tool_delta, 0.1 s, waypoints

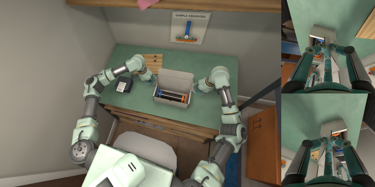R 246 863 403, -22 97 13, -89 -14 -44, 0, tips 0 -10 146, 6 4 146, -6 4 146. L -58 863 496, 25 97 -2, -49 14 86, 0, tips 0 11 146, 6 -3 146, -6 -4 146. Base. Camera 1040, -14 89 43, 99 15 0

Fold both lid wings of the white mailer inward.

R496517502493494529499t500510495i488492492m511492493 L497483503507493471499t500490495i488507493m512507492 B500500500
